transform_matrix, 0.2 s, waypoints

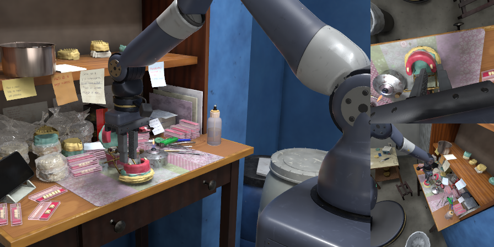R 613 60 72, 1 0 -100, -15 99 0, 22. Camera -178 684 444, 66 -70 -28, -72 -69 1
matrix: -0.989 -0.145 0.014 0.613 -0.145 0.989 -0.001 0.060 -0.013 -0.003 -1.000 0.072; gripper: 0.022

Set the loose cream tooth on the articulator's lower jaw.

matrix: -0.982 -0.146 0.118 0.609 -0.145 0.989 0.017 0.061 -0.119 0.000 -0.993 0.106; gripper: 0.040
